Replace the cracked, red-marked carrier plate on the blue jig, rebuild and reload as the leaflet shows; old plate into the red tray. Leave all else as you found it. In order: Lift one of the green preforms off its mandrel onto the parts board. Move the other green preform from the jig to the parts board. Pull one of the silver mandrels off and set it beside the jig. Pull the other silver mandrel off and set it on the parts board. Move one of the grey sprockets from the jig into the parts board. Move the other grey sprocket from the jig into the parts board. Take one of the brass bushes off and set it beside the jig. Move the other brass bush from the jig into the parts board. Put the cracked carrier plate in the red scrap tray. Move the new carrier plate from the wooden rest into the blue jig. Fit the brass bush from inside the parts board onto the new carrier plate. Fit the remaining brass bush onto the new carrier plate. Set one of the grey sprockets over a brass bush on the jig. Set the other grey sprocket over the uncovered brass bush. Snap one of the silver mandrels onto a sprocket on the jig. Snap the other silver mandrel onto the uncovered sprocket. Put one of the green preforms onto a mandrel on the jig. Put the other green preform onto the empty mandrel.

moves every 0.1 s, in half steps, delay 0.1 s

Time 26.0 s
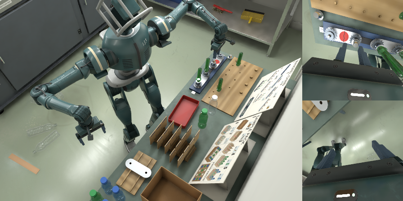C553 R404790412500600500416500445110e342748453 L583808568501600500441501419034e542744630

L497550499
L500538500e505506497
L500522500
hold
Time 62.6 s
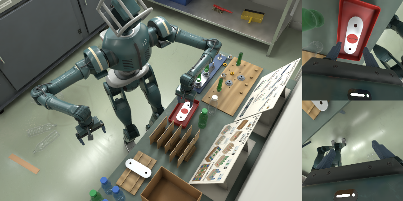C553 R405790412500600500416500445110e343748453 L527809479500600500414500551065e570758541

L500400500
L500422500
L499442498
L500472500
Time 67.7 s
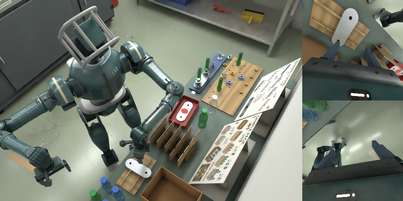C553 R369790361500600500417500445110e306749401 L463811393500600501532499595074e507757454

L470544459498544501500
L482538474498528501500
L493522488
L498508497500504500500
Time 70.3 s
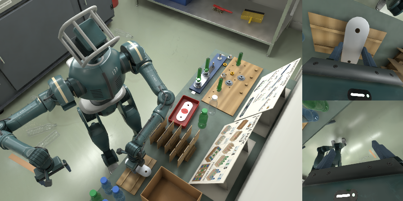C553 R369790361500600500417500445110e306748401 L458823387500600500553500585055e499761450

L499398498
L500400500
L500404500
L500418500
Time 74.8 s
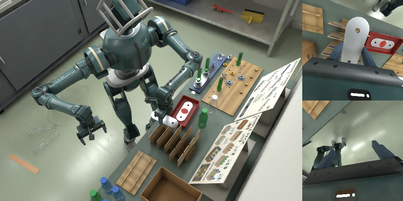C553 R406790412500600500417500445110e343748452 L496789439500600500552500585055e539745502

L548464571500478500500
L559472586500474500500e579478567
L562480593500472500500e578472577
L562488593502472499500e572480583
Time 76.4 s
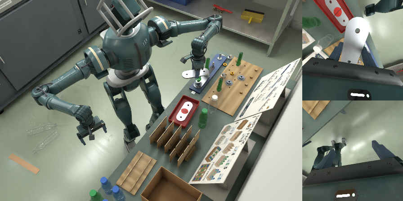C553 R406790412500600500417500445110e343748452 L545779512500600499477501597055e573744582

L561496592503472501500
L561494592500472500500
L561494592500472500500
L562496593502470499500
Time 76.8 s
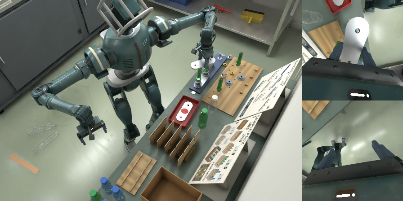C553 R406790412500600500417500445110e343748452 L558778531500600500458500591055e565745606

L564496592502470499500
L563498591502472499500
L561502592500472500500
L560514590500472500500
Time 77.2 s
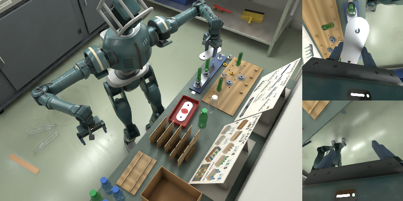C553 R406790412500600500417500445110e343748452 L571778550500600500440500580055e553746621

L559528588502472499500e449506550
L554546580501476497500
L548562571501478497500
L538580559500482500500
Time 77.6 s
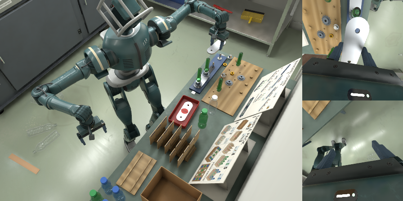C553 R406790412500600500417500445110e343748452 L583786568500600500426500567055e542747630

L530592545500486500500
L521600530500490500500e489504509
L513600520502494499500
L508584509
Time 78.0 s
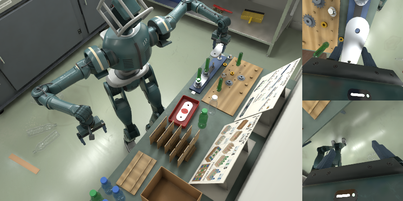C553 R406790412500600500417500445110e343748452 L589805576499600500420500559055e539747632

L503564505
L500534500
hold
hold
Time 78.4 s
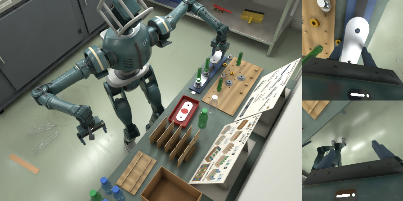C553 R406790412500600500417500445110e343748452 L590817577500600500419500559055e540746632

L500498500
L500500500
L500508500500498500500
L497518499
L497526499
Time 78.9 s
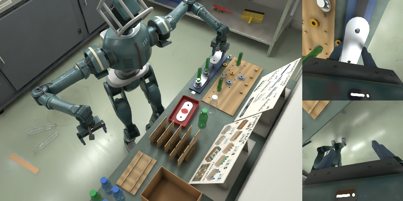C553 R406790412500600500417500445110e344748452 L590818577500600500419500559055e541746631

L499532498
L500540500
L500544500e510508496
L500538500
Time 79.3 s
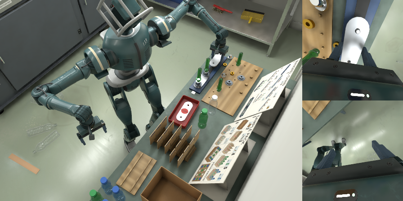C553 R406790412500600500417500445110e344748452 L590824577500600500419500559055e542746631

L500526500
L500512500
L500504500
hold
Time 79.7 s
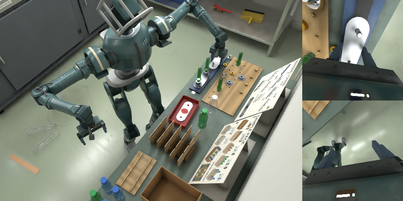C553 R406790412500600500417500445110e344748452 L590830577500600500419500559055e544747629

hold
L500502500500500500519
hold
hold
hold
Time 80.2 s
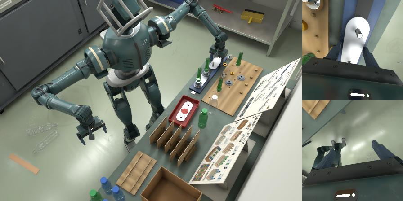C553 R406790412500600500417500445110e343748452 L590831577500600500419500559074e544747629

L500488500
L502470499500496500500
L508456490500484500500
L520452479500464500500
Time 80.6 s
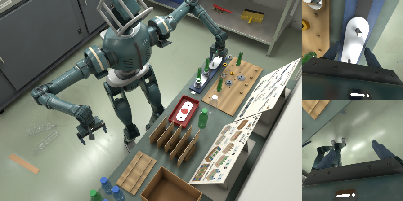C553 R406790412500600500417500445110e344748452 L590827577500600500418500557074e543747630

L530462468500446500466
L534476463500438500500
L534488463500436500500
L532496464500436500500
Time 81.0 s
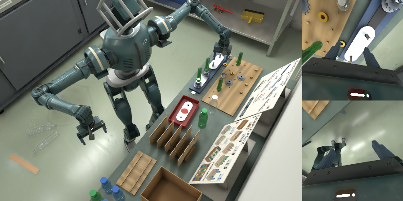C553 R406790412500600500417500445110e344748452 L596820570500600500402500522060e549747625

L532500464500436500500
L534502463500436500500
L534504463502436499500
L535508465501436497500
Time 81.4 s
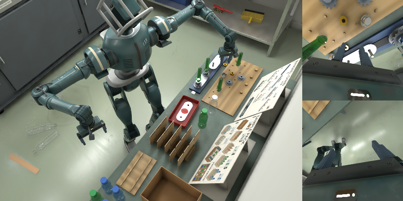C553 R406790412500600500417500445110e344748452 L603820563499600500403499476040e556747618

L533508466501436497500
L532508464500436500500
L530508465500438500500
L530508468499444498500
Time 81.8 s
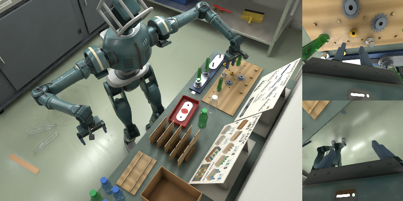C553 R406790412500600500417500445110e344748452 L609821556500600500420500440040e561748612

L521504477499460498500
L510502489500480500500
hold
hold
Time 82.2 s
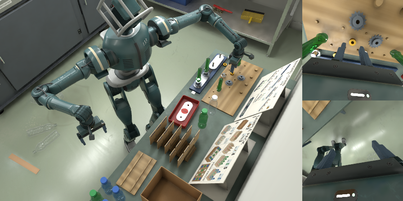C553 R406790412500600500417500445110e343748452 L613822551500600500442500419040e565749606

hold
L500514500
L500530500
L501540502
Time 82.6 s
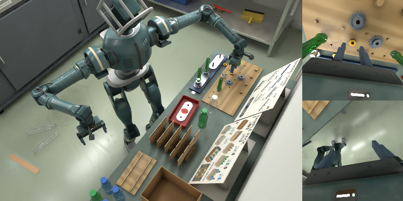C553 R406790412500600500417500445110e343748452 L613825551500600500441500419040e565749605

L500540500
L500534500
L500526500
L500514500
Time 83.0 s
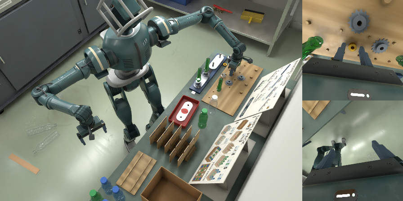C553 R406790412500600500417500445110e343748452 L613832552500600500441500419040e566750603

L500506500
hold
L500500500500500500474
hold
hold
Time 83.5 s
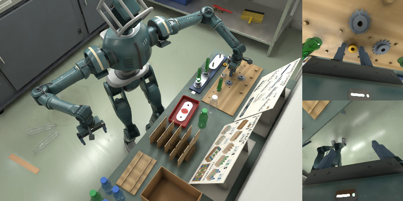C553 R406790412500600500417500445110e343748452 L613833552500600500441500419035e566750603

hold
hold
hold
L498496501
L497478502
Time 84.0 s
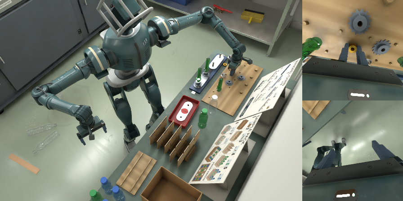C553 R406790412500600500417500445110e343748452 L613833552500600500441500419024e566750603

L490458504
L467444515
L442442528e459492563
Re502506499 L422448541e446498576
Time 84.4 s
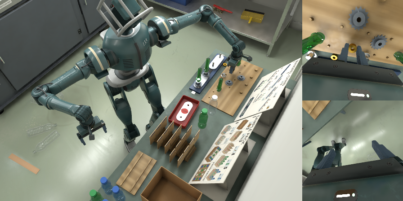C553 R406790412500600500417500445110e344748452 L609824554500600500441500419024e561748612

Re500500500 L412458544e437500576
L408470545e431496568
L412480544e433498560
L430494536
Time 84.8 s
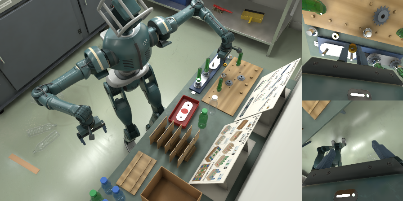C553 R406790412500600500417500445110e344748452 L591816563501600500441500419024e547748626

L454504524
L478508511
L492504502
hold
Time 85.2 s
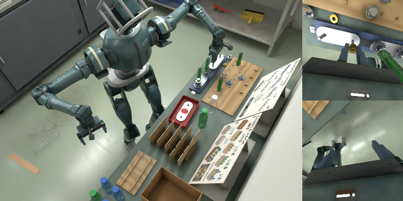C553 R406790412500600500417500445110e343748452 L582816567500600500441500419024e543747630

hold
L500508500
L501516502
L501524502
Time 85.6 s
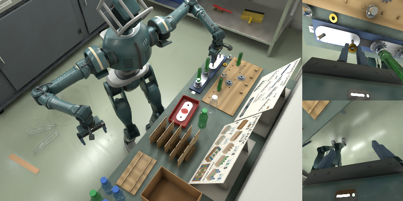C553 R406790412500600500417500445110e343748452 L582818567500600500441500419024e543747630

L500528500
L500534500
L500538500
L500534500
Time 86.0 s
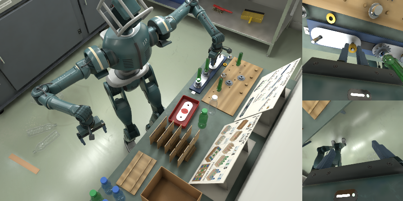C553 R406790412500600500417500445110e343748452 L582824567500600500441500419024e544747629

L500524500
hold
L500502500
L500502500
hold
L500502500500500500516
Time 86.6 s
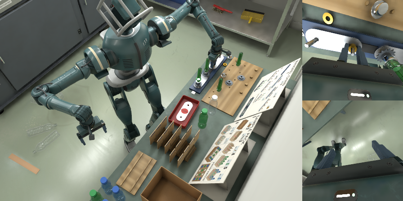C553 R406790412500600500417500445110e343748452 L582828567500600500441500419024e546747628

hold
hold
hold
L500496500
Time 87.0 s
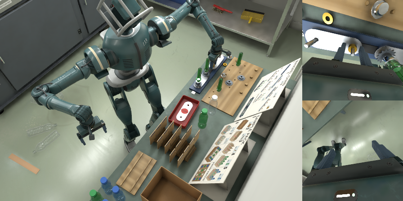C553 R406790412500600500417500445110e343748452 L582828567500600500441500419040e546747628

L500480500
L500462500e487504510
L500446500e484508512
L503442501
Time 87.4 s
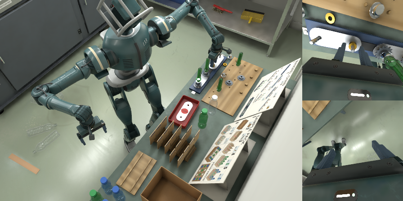C553 R406790412500600500417500445110e343748452 L582821567500600500441500419040e544748629

L515456505
L531478509
L553502517
L570520523
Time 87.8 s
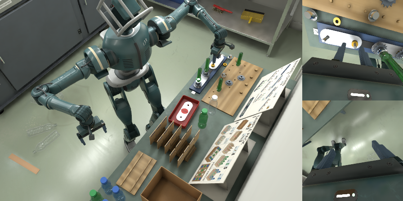C553 R406790412500600500417500445110e343748452 L587815569500600500441500419040e543748630

L577532526
L573534523
L556532519
L536526513
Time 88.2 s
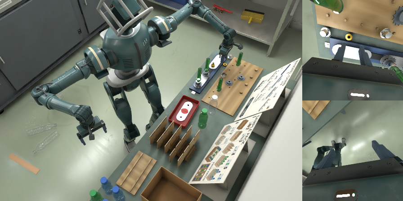C553 R406790412500600500417500445110e343748452 L603822574499600500441500419040e550747624

L518516506
hold
hold
hold
L498514501
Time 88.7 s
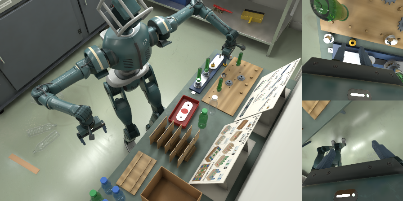C553 R406790412500600500417500445110e343748452 L605824575500600500441500419040e552747623

L498530501
L500540500
L500538500e506506491
L500534500e505506492
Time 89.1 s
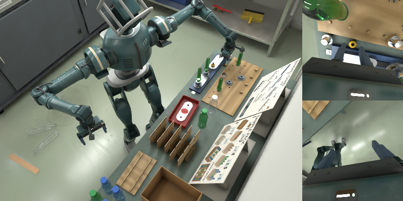C553 R406790412500600500417500445110e343748452 L605831575500600500441500419040e553748621

L500526500e505504492
L500516500
hold
L500500500
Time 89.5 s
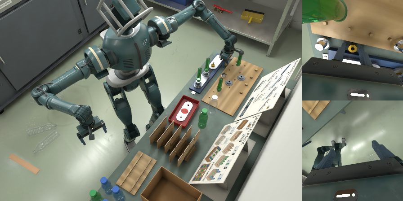C553 R406790412500600500417500445110e344748452 L605835575500600500441500419040e554748620

L500498500500500500474
hold
L500500500
hold
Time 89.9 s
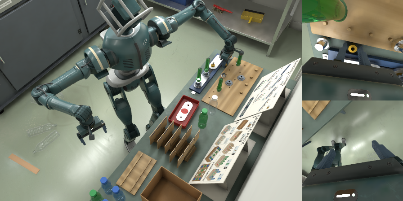C553 R406790412500600500417500445110e343748452 L605835575500600500441500419025e554748620

hold
hold
L500496500
L500476500
L500448500
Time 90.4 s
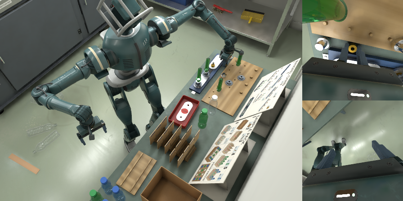C553 R406790412500600500417500445110e343748452 L605835575500600500441500419024e554748620

L494420509
L486408523
L475426543e448500541
L465454557e443504544
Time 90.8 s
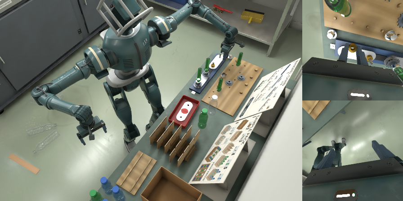C553 R406790412500600500417500445110e343748452 L602817579500600500441500419024e546747628

L469488552e449504536
L476508538
L490512518
L497506507
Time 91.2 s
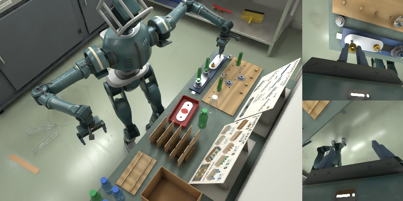C553 R406790412500600500417500445110e343748452 L597816588500600500441500419024e538748633

hold
hold
L500508500
L498516501
L500524500
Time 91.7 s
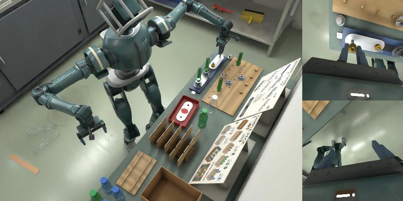C553 R406790412500600500417500445110e343748452 L597817588500600500441500419024e539748633

L500528500
L500534500
L500538500
L500534500
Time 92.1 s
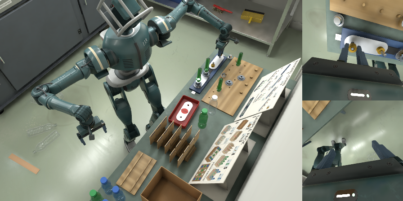C553 R406790412500600500417500445110e343748452 L597824588500600500441500419024e540748632

L500524500
L500512500
hold
hold
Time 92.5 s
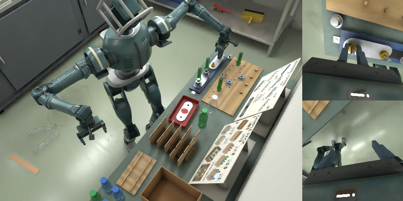C553 R406790412500600500417500445110e343748452 L597828588500600500441500419024e541748631

L498502501500500500516
hold
hold
L500500500
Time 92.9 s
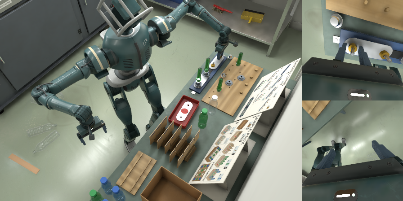C553 R406790412500600500417500445110e343748452 L597828588500600500441500419039e541748631

L500496500
L500478500
L500456500e488504507
L501442497
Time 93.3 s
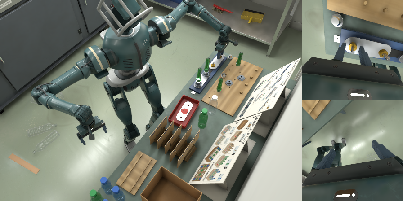C553 R406790412500600500417500445110e343748452 L597824588500600500441500419040e540748632

L502440492
L504456472
L508474448500500500504
L512492420
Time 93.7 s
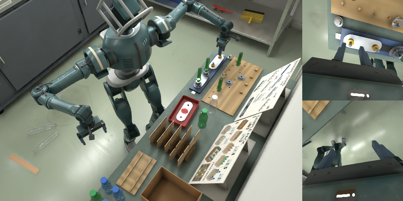C553 R406790412500600500417500445110e343748452 L598815584500600500441500419040e540748632

L515506402
L517514394
L515520395
L515522395
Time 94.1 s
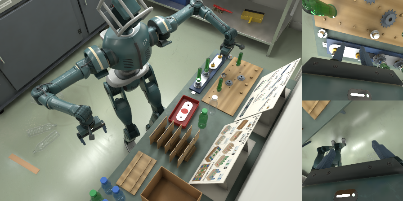C553 R406790412500600500417500445110e343748452 L601816561500600500441500419044e555747619

L515522395
L514520397
L514518405
L511514423
